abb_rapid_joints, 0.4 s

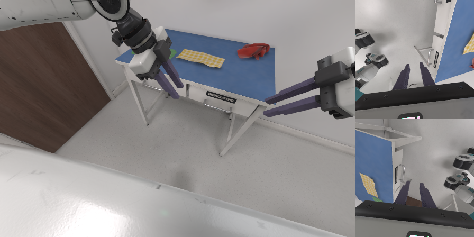R joints 85 65 -66 119 98 -81 -32, 444 -195 868, 26 37 -89, -97 10 -24, 34. L joints 112 50 -100 114 107 -64 -35, 449 98 868, 18 -42 -89, 97 -9 24, 34. Torso joints 186. Base. Head 14 54. Camera 141 18 1145, 57 14 -81, 25 -97 0
T_ROB_R: MoveAbsJ [84.9,64.8,-66.4,119.3,97.7,-80.5,-32.0], vmax, fine, tool0;
T_ROB_R: g_MoveTo 34.2;
T_ROB_L: MoveAbsJ [112.0,49.7,-99.6,114.3,107.3,-64.0,-34.9], vmax, fine, tool0;
T_ROB_L: g_MoveTo 34.3;
Set_torso [186.1];
Set_base [0.0,0.0,0.0];
Set_head [14.2,54.3];

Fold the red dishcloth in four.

T_ROB_R: MoveAbsJ [85.0,64.5,-66.4,119.2,97.6,-80.7,-31.8], vmax, fine, tool0;
T_ROB_L: MoveAbsJ [111.9,50.0,-99.5,114.5,107.2,-63.9,-34.9], vmax, fine, tool0;
Set_base [-30.0,1.8,-8.1];
Set_head [14.1,54.3];
